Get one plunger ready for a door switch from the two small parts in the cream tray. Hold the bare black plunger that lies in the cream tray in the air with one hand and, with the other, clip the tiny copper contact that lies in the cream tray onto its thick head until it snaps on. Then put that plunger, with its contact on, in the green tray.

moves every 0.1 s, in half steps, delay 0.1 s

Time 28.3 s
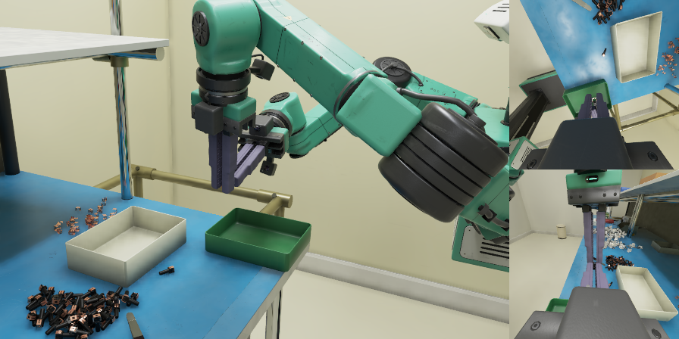C519 R494567417462526411408500540005e576542515 L491568413499597522417487554008e547537358

L504498501498482496500
L504498501498478496500
L506496502499480494500
L506496505498488496500
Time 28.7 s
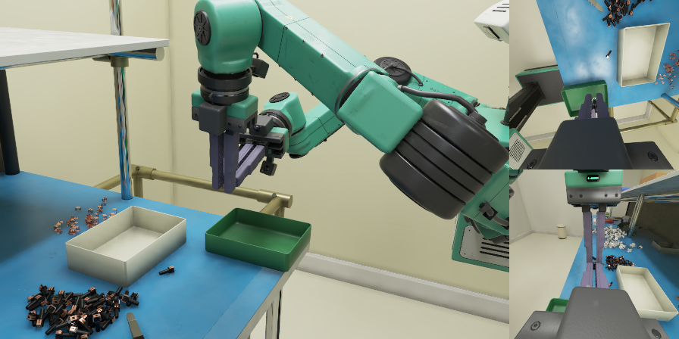C519 R494567417462526411408500540005e576542514 L492568413499598521410490541008e547536358

L504496508
L504496508
L504496505
L505496506
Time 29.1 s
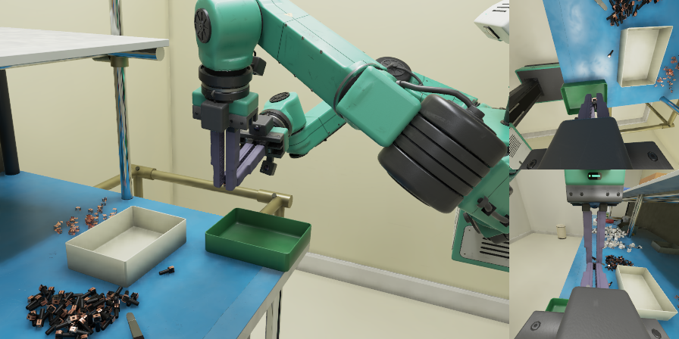C519 R493567418461526411408500540005e576542515 L492567414500598520408492538008e547535359

hold
L505498506
hold
L503498502
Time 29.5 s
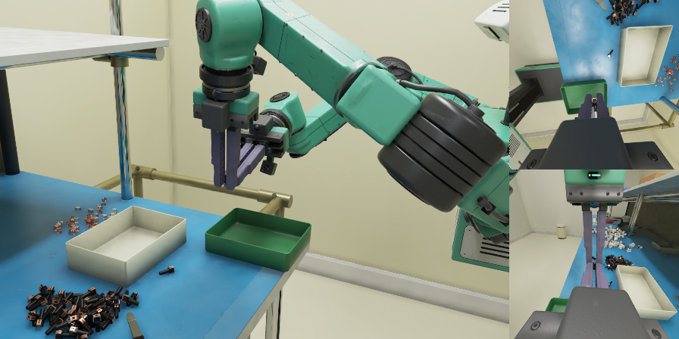C519 R494567418461526411408500540005e576542515 L492567415499598520408492538008e547535359

L503498500
hold
hold
hold
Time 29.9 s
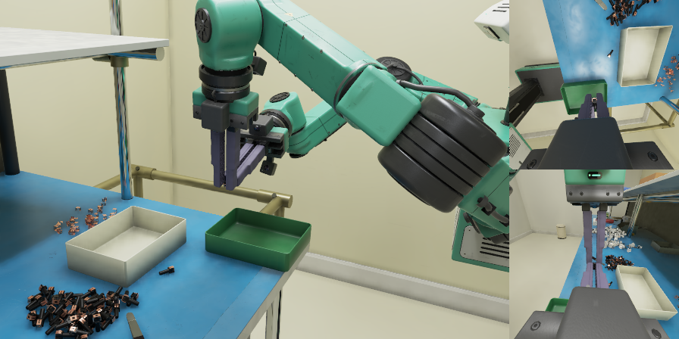C519 R493567418461526411408500540005e576542515 L492567414500598520408492538008e547535359

R503498500500500500512
hold
hold
hold
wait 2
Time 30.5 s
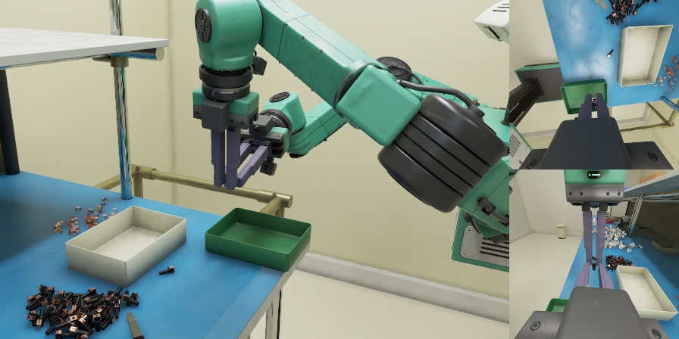C519 R493567417461526411408500540017e576542514 L492567414500598520408492539008e547535359

R506496509 L500500493
R511492521 L500504487
R520482540 L505512496496500502500
R526472558 L518522516489500502500
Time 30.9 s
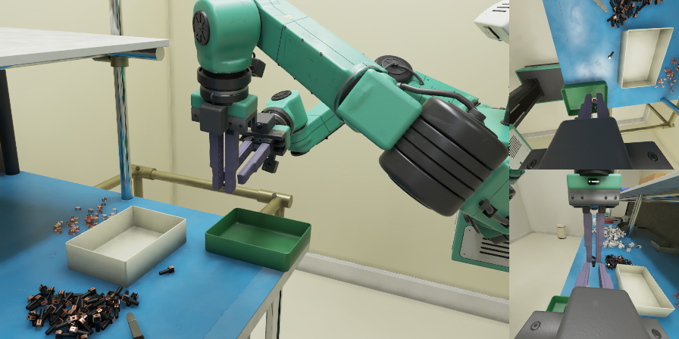C519 R495566420461526411408500540017e577542516 L492568413500598520408492539008e547535358

R535460577 L536532545482500501500
R539448588 L547542566476500502500
R541442592 L546554565476500502500
R541442592 L540560550478502503500
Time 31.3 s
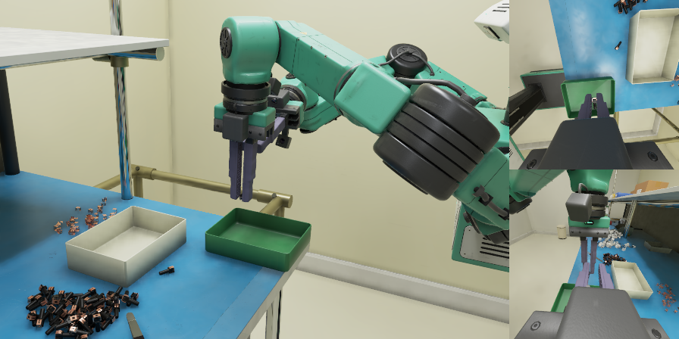C519 R502557437461525412409500541017e588536526 L499576423498600506408496540008e546533361

R541442592 L525552529483502502500e483496529
R542440590 L515538517490500500500
R541428592e557498534 L508530503494498498500
R503498500500500500500e498500499 L503498500500500500500
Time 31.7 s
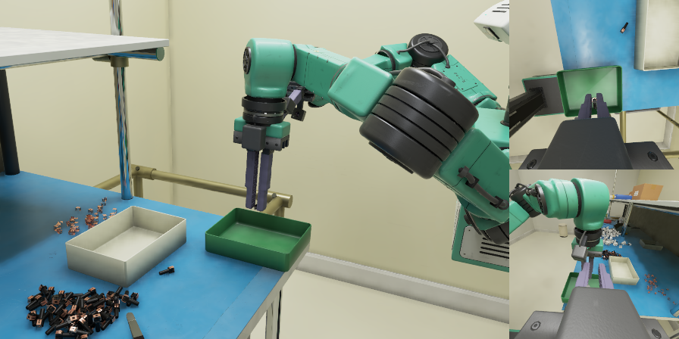C519 R510548455461528412409500540016e601530533 L504584430497600496409498540008e544530368

R489544462 L501480508
hold
R502496501 L501498498
R505496504500500500500
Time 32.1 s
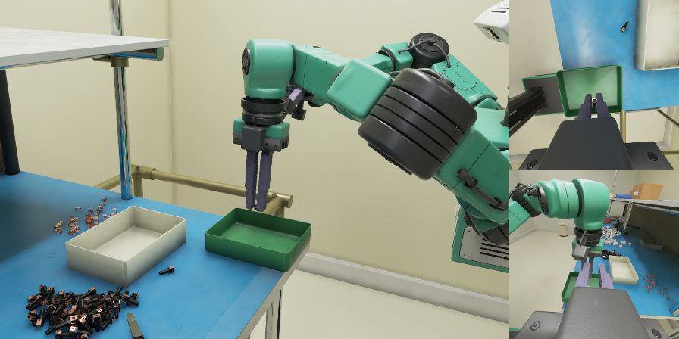C519 R509550453461528412408500540017e602530533 L504583430497600497409498541008e544530368

hold
R501498498
hold
hold
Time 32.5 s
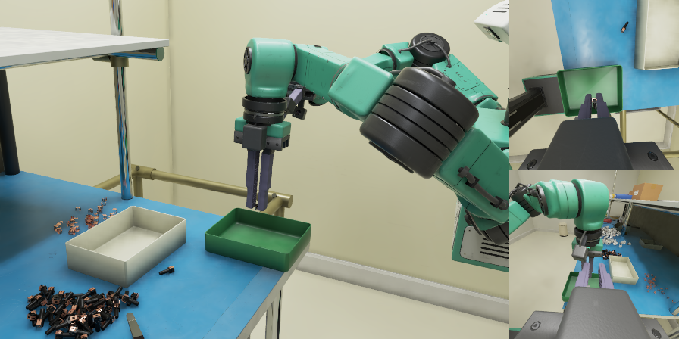C519 R510549453461529412409500540017e602530533 L504583430496600497409498541008e544530368

hold
R504500505
R505502516
R511504538e513518520
R518504556e520530530
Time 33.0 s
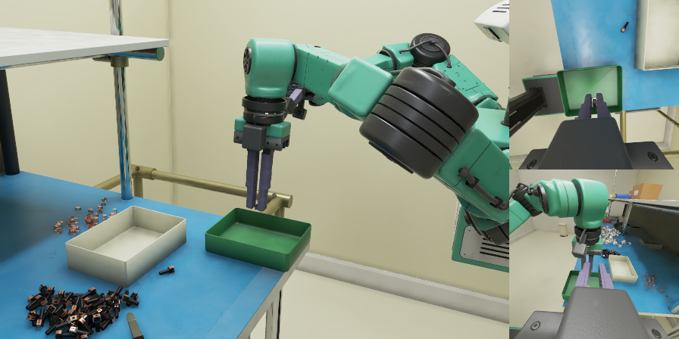C519 R510550456461528412408500540017e603530534 L504583430496600497409498541008e544530368

R523504568e526536535 L502504501
R526502568e529534532 L501512498
R521502551e523522520 L500526493497500500500
R513500530 L500538490496500499500
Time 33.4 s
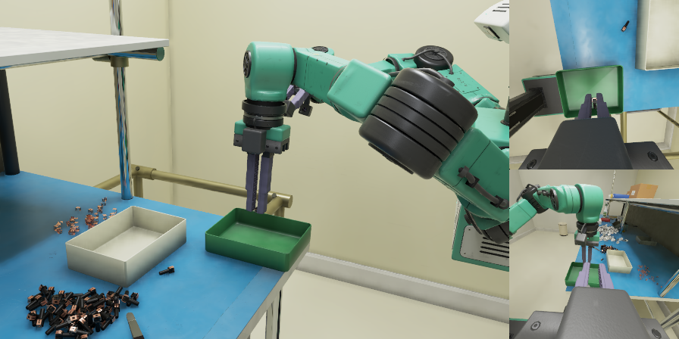C519 R515551470461528412409500541017e609537541 L504585430496600497409498541008e544530368

R506498512 L499534492
L499524494498500499500
hold
L503502500
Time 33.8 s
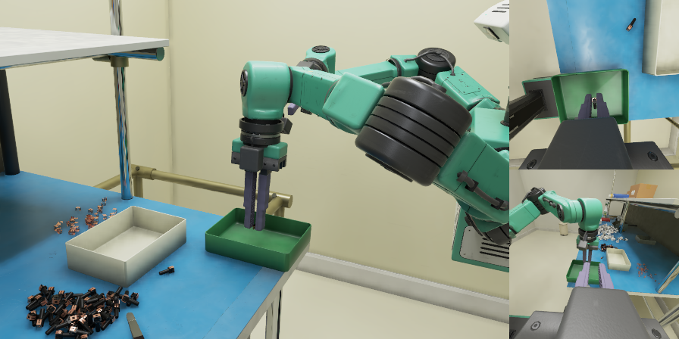C519 R516551473461528412409500540017e611538542 L504592429497600494409500541008e543532368

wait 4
R501500498 L501498498
hold
R501498498
R501498498 L500500500
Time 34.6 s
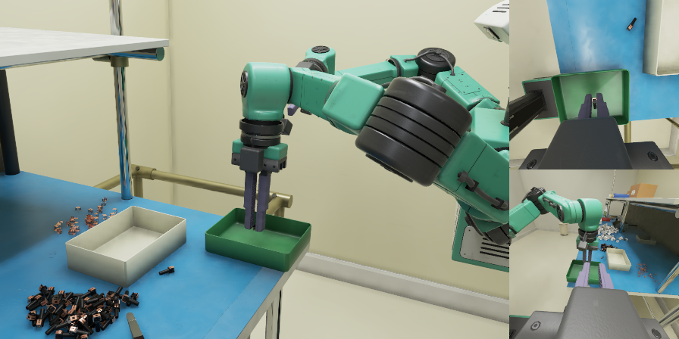C519 R516551472461528412409500540017e611538542 L504592429497600494409500541008e543532368

hold
hold
hold
L503504500
L504512498
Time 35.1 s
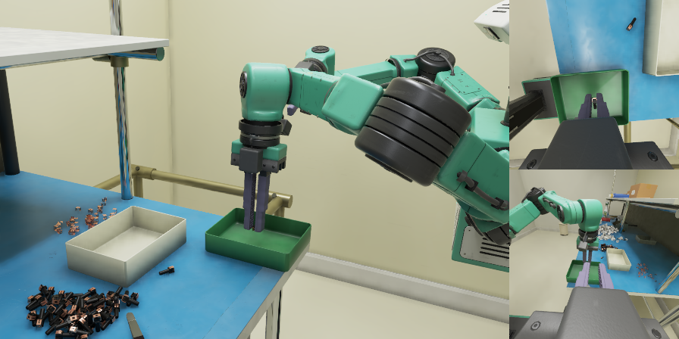C519 R516551472461528412409500540017e611538542 L503592429497600494409500541008e543532368

L504520498
L501526498500498500500
L501522498
L503514500
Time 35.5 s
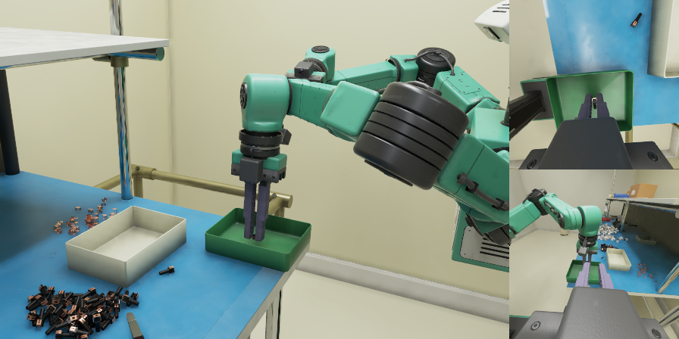C519 R516551472461528412409500540017e611538542 L503597429497600494408500540008e542533367

L503508500
hold
L501500498
hold
hold
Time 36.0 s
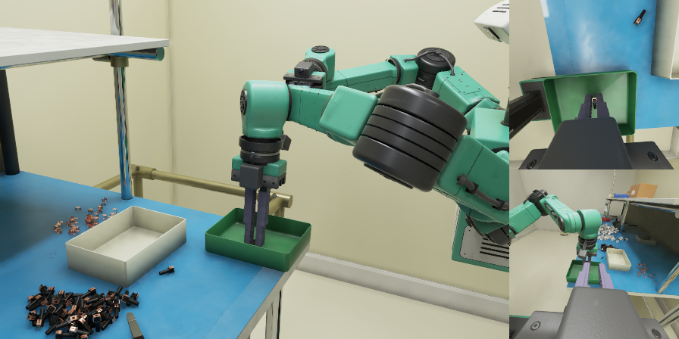C519 R516551472461528412409500540017e611538542 L504599429497600494408500540008e542534367

L502498501500500500516
hold
hold
L501500498
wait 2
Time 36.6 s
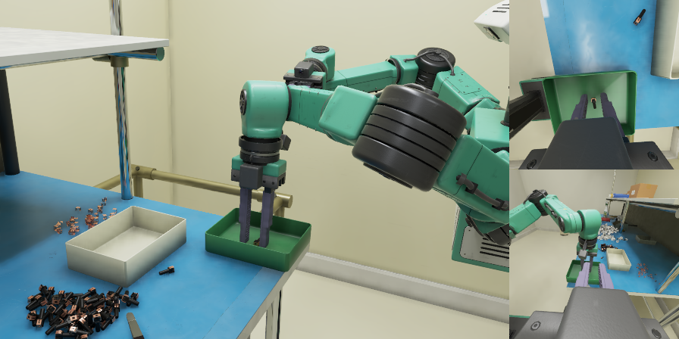C519 R516551472461528412409500540017e611538542 L504599429497600494408500540024e542534367

hold
L503492500
L503482500
L504464498
L508446496
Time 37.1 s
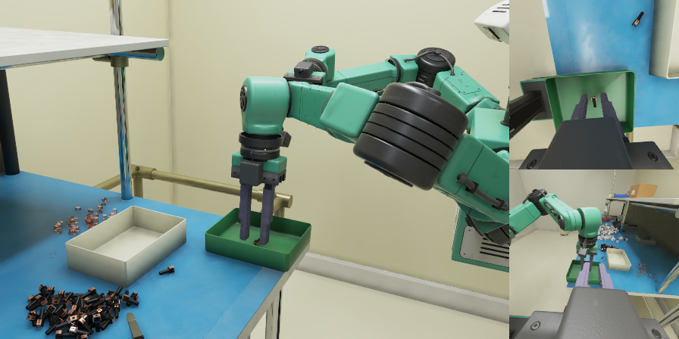C519 R516551472461528412409500540017e611538542 L504597429497600494408500540024e542533367

L511430496e509486502
L512426497e509484504
L510440497e507484508
L507462498
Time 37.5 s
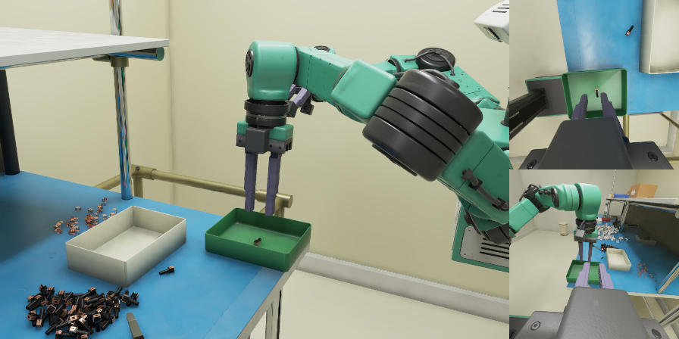C519 R516551472461528412408500540017e611538542 L506582428497600495408499540024e544530367

L504482498
hold
hold
hold
